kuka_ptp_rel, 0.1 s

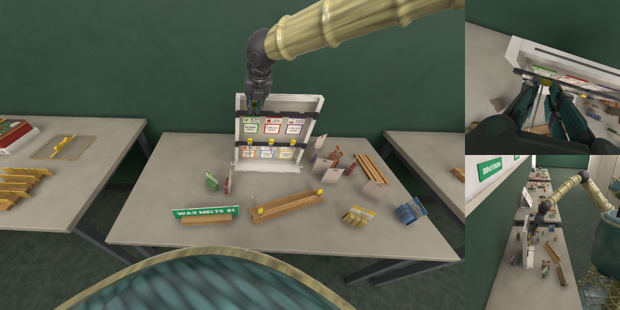R joints 137 -2 62 97 -64 -48 57, 656 301 365, 36 21 -91, 51 -86 0, 19. Torso joints 562. Base. Head 33 45. Camera 118 45 694, 59 39 -71, 55 -84 0

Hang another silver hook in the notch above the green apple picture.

PTP_REL {A1 -0.81, A2 -0.12, A3 0.14, A4 -0.86, A5 -0.36, A6 -0.40, A7 -0.35}
GRIP(12.3)
